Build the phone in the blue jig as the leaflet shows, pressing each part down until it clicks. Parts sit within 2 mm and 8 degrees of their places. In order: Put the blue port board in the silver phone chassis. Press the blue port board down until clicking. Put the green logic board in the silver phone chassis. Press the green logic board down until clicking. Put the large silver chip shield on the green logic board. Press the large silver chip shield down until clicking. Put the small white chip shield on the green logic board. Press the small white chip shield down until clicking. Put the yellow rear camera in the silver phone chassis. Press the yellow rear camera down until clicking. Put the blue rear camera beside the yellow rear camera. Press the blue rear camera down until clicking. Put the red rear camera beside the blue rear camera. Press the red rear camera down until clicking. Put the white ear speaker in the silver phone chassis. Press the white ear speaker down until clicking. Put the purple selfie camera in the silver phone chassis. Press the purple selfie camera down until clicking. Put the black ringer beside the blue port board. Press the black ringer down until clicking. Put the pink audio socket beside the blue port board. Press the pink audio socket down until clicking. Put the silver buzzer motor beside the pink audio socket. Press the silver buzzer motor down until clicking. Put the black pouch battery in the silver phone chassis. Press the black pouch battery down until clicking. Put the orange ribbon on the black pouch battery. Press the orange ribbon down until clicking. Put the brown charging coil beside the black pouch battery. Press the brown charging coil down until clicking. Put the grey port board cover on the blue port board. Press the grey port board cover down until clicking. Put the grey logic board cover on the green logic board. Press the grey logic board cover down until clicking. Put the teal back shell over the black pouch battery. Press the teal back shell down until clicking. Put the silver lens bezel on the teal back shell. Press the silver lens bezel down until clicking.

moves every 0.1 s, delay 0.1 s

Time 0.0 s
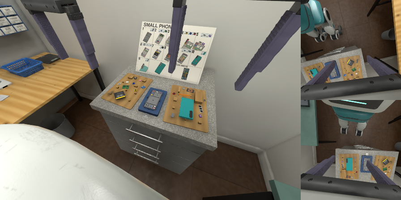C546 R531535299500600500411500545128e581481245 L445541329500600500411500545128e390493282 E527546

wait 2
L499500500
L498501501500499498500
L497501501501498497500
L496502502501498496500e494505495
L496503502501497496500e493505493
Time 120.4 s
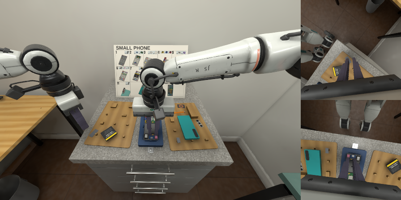C540 R505599312501600500400501501015e575512294 L435591315500600500430500571014e380520264 E500540

hold
R500499500
hold
hold
R513494506500506500500e510493495 L505500500500500500540
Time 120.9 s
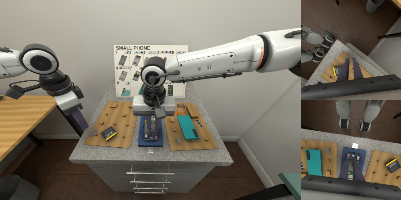C540 R505598312500600500400500501015e575511294 L435591315500600500430500571014e380520264 E500540

R528488513500513500500 L511500500500500500540
R540489519500521500500 L516500500500500500540
R547493522500528500500 L519500499500500500540
R550496523500532500500 L521500499499500500521
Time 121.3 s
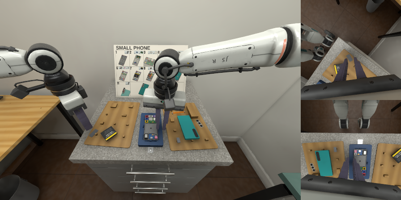C540 R516594317500600500402500520015e584509291 L439591315500600501430500571035e382519267 E500540

R550498523500534500500e530499486 L524500499
R550498524500535500500e525499487 L525500500
R550498524500535499500e522500488 L523500500
R550499524500535499500e519502489 L521501500
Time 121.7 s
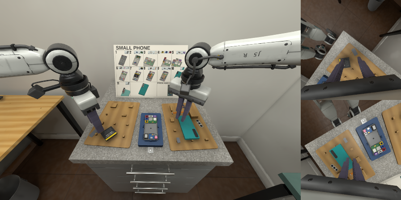C540 R538592328499600500425499566015e598509285 L449591315500600500430500571055e388517273 E500540

R550499524500533500500e517503490 L518503500
R548498522500529500500 L514504500500500499500
R543497520500525499500 L511504500
R532498515500518499500 L508504500
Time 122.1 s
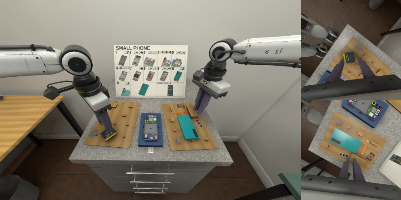C540 R560592338499600500467500594015e606510280 L457592315500600500430500571056e393516278 E500540

R521498510500511499500 L506504500
R511499505
R503500502501501500500
hold
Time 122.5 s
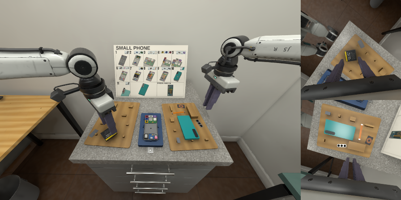C540 R570591343500600499486501599015e608512279 L460593315500600500430500571056e394517279 E500540

hold
hold
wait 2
R499499500
hold
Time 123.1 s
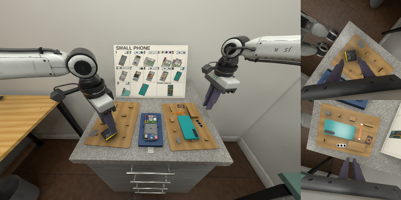C540 R570591343500600500486500599015e608512279 L460593315501600500430501571056e394517279 E500540

hold
hold
L495507495500499500500
L491513491500499501500e492502494
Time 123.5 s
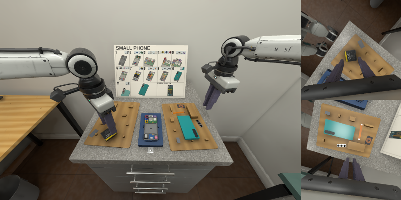C540 R570591343500600500486500599015e608512279 L460594314501600500429500571056e394517279 E500540

L493514493e496502497
L498512498
L500510500
L500507500
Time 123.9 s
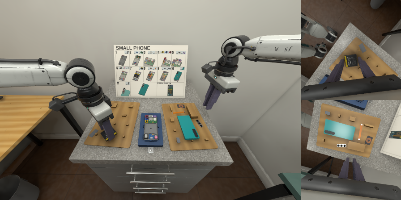C540 R570591343500600500486500599015e608512279 L457599312500600500429500570056e392518278 E500540

L500503500
L500501500
hold
hold
L500500500500500500492
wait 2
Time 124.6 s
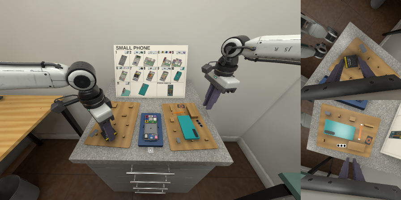C540 R570591343500600500486500599015e608512279 L458601312500600500429500570056e392519278 E500540

hold
hold
hold
L501498500501499500496
L504486501501493500500
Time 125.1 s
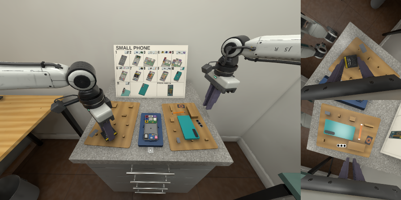C540 R570591343500600500486500599015e608512279 L458601312500600500429500570051e392519278 E500540

L509475501500486500500
L521480503500472500500e518484508
L531490505500458500500e528484515
R500501501 L534497505500453500500e531487516
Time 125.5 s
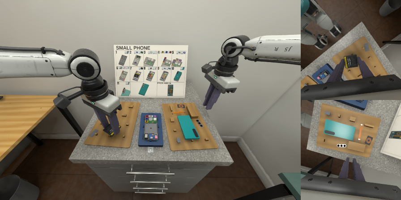C540 R570591343500600500486500599015e608512279 L464593313499600501410499543051e396514280 E500540

L533499505500452499500e530490514
L531500504500452499500e529491512
L530500504501452500500e529490510
L531500504501452500500e530491508
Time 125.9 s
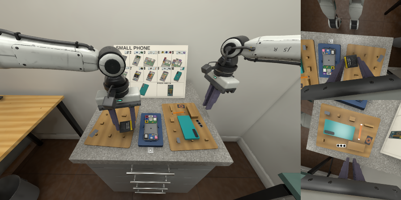C540 R570591343500600500486500599015e608512279 L479593315499600500404499471051e410509286 E500540

L531500505501452499500e531490506
R500499500 L532500505501451499500
L532501504500452499500
L533504504500454500500
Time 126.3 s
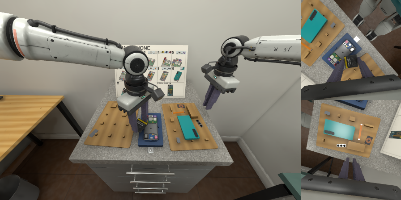C540 R570591343500600500486500599015e608512279 L493593317499600500450499414051e425505290 E500540

L531508504501459500500e534497503
L519510503501474499500e521498501
L506509501501489499500
L500506501500496499500
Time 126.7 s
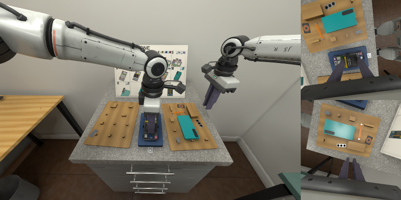C540 R570591343500600500486500599015e608512279 L503596319499600500497500400051e438504291 E500540

hold
hold
hold
L499501500
L499503500501501500500
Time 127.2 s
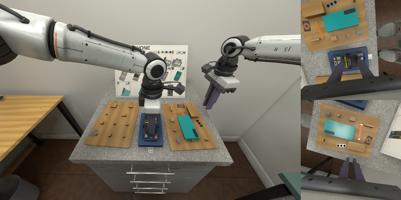C540 R570591343500600500486500599015e608512279 L503597319500600500499500400051e438505292 E500540

L500504499
L500504499
L500503500
L500502500
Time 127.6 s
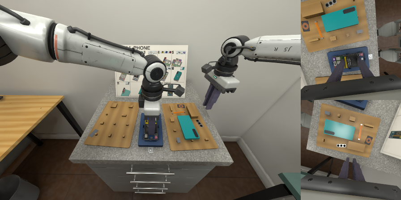C540 R570591343500600500486500599015e608512279 L503599319500600501498501400051e438505292 E500540

hold
L500501500
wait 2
L500501500500500500510
L500501500500500500505
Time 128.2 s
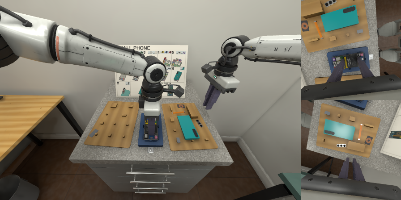C540 R570591343500600500486500599015e608512279 L503599319500600500498500400051e438505292 E500540

hold
hold
L500500500
hold
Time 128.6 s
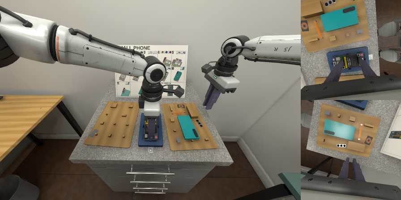C540 R570591343500600500486500599015e608512279 L503599319500600500498500400061e438505292 E500540

L500498500
L500495500500499500500
L499495492
L497498478
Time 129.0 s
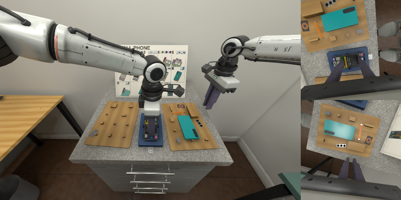C540 R570591343500600500486500599015e608512279 L503598318500600500499500400056e438505292 E500540

L497500475
L498502485
L500505495
L500509500
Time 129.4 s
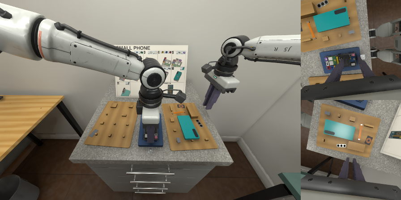C540 R570591343500600500486500599015e608512279 L502598310500600501499501400056e436502290 E500540

L500513500
L500516500
L500518500
hold
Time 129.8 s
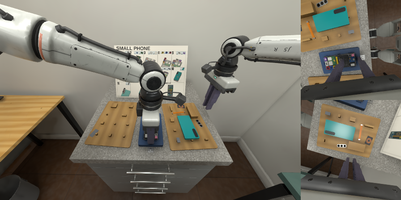C540 R570591343500600500486500599015e608512280 L502599311500600503499503400055e436502291 E500540

L500513500
L500505500
L500500500e500502501
L500497500
